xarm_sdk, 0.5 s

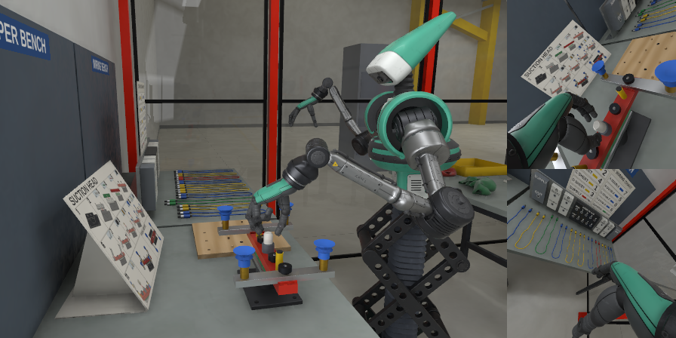R 377 -481 304, 0 0 -100, 100 0 0, 96, tips 15 -12 123, 21 106 124, 4 106 125, -13 107 122, -28 104 102. L 398 501 140, 2 0 -100, -99 11 -2, 29, tips 15 -25 124, 24 -69 125, 7 -69 125, -10 -41 65, -21 -39 59. Base. Camera 279 1348 463, 18 -96 -20, -98 -18 1
right.set_servo_cartesian([376.7, -480.5, 303.8, 179.8, 0.2, 90.2])
right.set_gripper_position(850)
right.move_thumb(15.0, -12.1, 123.1)
right.move_index(21.1, 105.7, 124.2)
right.move_middle(4.0, 106.3, 125.3)
right.move_ring(-12.5, 106.7, 121.6)
right.move_little(-28.1, 104.4, 102.2)
left.set_servo_cartesian([397.5, 501.5, 139.7, -178.6, 0.1, -96.5])
left.set_gripper_position(253)
left.move_thumb(14.6, -25.2, 124.3)
left.move_index(23.9, -68.9, 125.5)
left.move_middle(6.6, -68.8, 125.4)
left.move_ring(-10.2, -40.7, 65.3)
left.move_little(-21.2, -39.4, 59.1)
base.move(0.0, 0.0, 0.0)

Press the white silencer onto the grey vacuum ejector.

right.move_thumb(14.9, -12.0, 123.1)
left.set_servo_cartesian([370.7, 584.5, 212.0, -178.7, 0.1, -96.5])
left.set_gripper_position(254)
left.move_thumb(14.8, -25.4, 124.3)
left.move_index(23.9, -68.9, 125.4)
left.move_ring(-10.3, -40.7, 65.5)
left.move_little(-21.5, -39.5, 58.4)
base.move(-0.2, 0.1, 0.0)
